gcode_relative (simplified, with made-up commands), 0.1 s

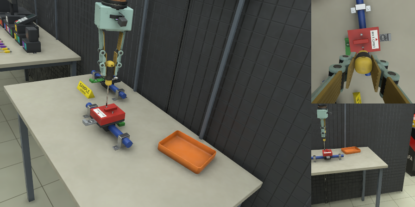R 891 -490 274, 0 0 -100, -96 27 0, 32. Base. Camera 367 -1287 651, 63 62 -47, 75 -65 16

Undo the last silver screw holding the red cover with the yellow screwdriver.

G91 G1 X0.0 Y0.0 Z0.0 A0.0 B0.0 C-8.6 S0.0
